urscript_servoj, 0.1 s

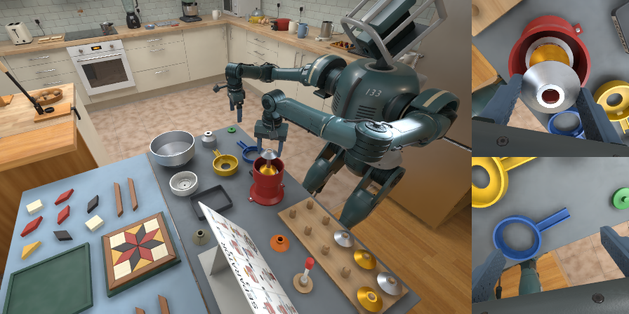R joints 47 71 -31 108 82 -110 40, 400 -402 212, 1 0 -100, -20 -98 0, 110. L joints 98 4 -90 82 -83 91 -57, 442 -59 226, 1 -1 -100, 71 -70 1, 63. Torso joints 365. Base. Camera 863 500 779, -35 -69 -64, -88 48 -4
servoj([0.8224, 1.2440, -0.5434, 1.8837, 1.4396, -1.9216, 0.6957]) # right
rq_move(0) # right
servoj([1.7046, 0.0749, -1.5650, 1.4313, -1.4467, 1.5942, -0.9943]) # left
rq_move(109) # left
set_torso([0.365])
set_base([0.000, 0.000, 0.0000])

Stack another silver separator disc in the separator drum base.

servoj([1.6824, 0.0778, -1.5817, 1.4412, -1.4660, 1.5728, -0.9897]) # left
rq_move(132) # left
set_base([0.000, 0.000, 0.0001])
